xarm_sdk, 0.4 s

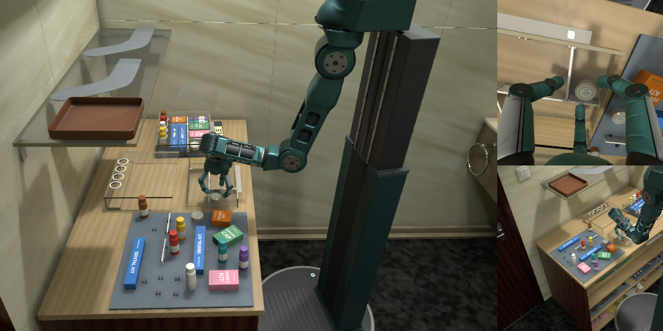R 368 -184 51, 0 -1 -100, 50 87 -1, 59, tips 0 -38 152, 33 19 152, -33 19 152. Base. Camera 592 1033 1014, -22 -79 -57, -97 24 4
arm.set_servo_cartesian([367.7, -184.3, 50.9, -179.6, 0.0, 150.0])
arm.set_gripper_position(340)
arm.move_thumb(0.0, -37.9, 152.4)
arm.move_index(33.0, 19.1, 152.2)
arm.move_middle(-32.5, 18.8, 152.1)
base.move(0.0, 0.0, 0.0)

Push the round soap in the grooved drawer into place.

arm.set_servo_cartesian([376.0, -178.9, 68.1, -179.6, 0.0, 161.5])
arm.set_gripper_position(322)
arm.move_thumb(0.0, -34.9, 152.4)
arm.move_index(31.1, 18.1, 152.2)
arm.move_middle(-30.6, 17.8, 152.1)
